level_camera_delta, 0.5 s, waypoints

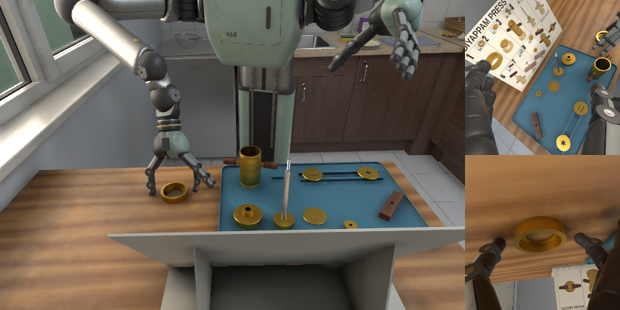R -164 483 589, 6 88 -48, 100 -6 1, 94, tips 0 -60 145, 23 96 135, 0 51 146, -23 96 135. L 243 166 550, -56 66 -51, -47 26 84, 126, tips 0 76 145, 23 -74 147, 0 -74 147, -23 -74 147. Base. Camera 505, -2 55 84, 100 3 0

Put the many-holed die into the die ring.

R489457518490490500499t500503500i500507494m500501500r500507494 L500500500 B500500500
